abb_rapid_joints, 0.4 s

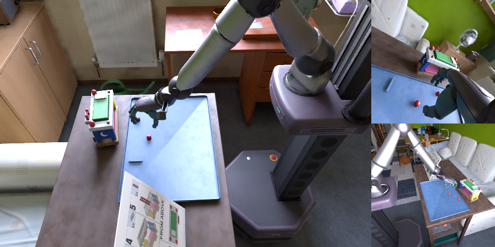R joints -20 47 -14 104 44 -13 -16, 621 45 106, 12 -1 -99, 95 -28 12, 58, tips 15 10 124, 24 83 125, 6 84 125, -10 40 66, -22 39 60. Torso joints 740. Base. Camera 478 681 872, -1 -63 -77, -100 2 -1
MoveAbsJ [-19.7,46.7,-14.0,104.1,44.2,-13.1,-16.0], vmax, fine, tool0;
g_MoveTo 58.4;
Set_thumb [15.0,10.0,124.4];
Set_index [23.7,83.3,125.1];
Set_middle [6.2,83.6,125.3];
Set_ring [-9.8,40.1,66.3];
Set_little [-21.6,38.9,59.8];
Set_torso [740.4];
Set_base [0.0,0.0,0.0];

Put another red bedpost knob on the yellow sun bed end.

MoveAbsJ [-20.7,52.7,-14.7,101.4,47.5,-11.5,-16.7], vmax, fine, tool0;
g_MoveTo 58.2;
Set_thumb [15.0,10.1,124.4];
Set_index [23.7,83.5,125.1];
Set_middle [6.2,83.3,125.3];
Set_ring [-9.8,40.1,66.4];
Set_little [-21.4,39.0,59.9];
Set_base [-0.1,0.0,0.0];
